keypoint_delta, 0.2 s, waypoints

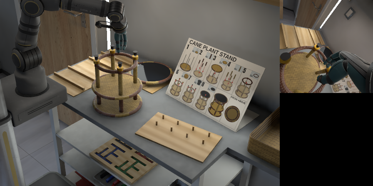R -80 706 1474, -3 99 -12, 27 13 96, 36, tips 12 15 105, 18 64 106, 3 64 106. Base. Camera 1005, 0 53 84, 100 -1 0

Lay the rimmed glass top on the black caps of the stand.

R504517602527489474494501467t500500500i500499499m500499500 B500500500
